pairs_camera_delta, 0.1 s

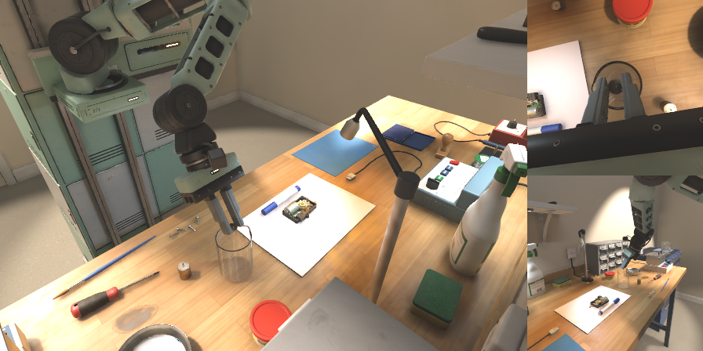R -59 90 606, 37 90 23, -69 43 -58, 18. Camera 555, -1 -81 -59

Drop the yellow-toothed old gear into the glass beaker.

position x=+0 y=+0 z=+0 rotation rx=-0.1 ry=+0.2 rz=+0.0 grip=-6
